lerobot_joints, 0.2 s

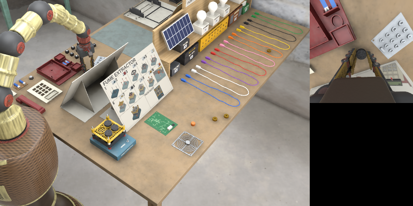R joints 3 44 30 65 0 41 -54, 722 -37 829, 0 0 -100, 78 -63 0, 36. Torso joints 278. Base. Camera -850 -1003 2323, 67 23 -70, 33 -95 0
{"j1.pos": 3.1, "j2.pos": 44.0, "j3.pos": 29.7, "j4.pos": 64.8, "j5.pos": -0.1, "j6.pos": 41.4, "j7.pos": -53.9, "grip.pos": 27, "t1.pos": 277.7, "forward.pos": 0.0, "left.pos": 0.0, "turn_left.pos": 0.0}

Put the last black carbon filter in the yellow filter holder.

{"j1.pos": 3.2, "j2.pos": 43.4, "j3.pos": 29.7, "j4.pos": 65.1, "j5.pos": -0.1, "j6.pos": 41.6, "j7.pos": -54.0, "grip.pos": 19, "t1.pos": 277.7, "forward.pos": 0.1, "left.pos": 0.2, "turn_left.pos": 0.0}
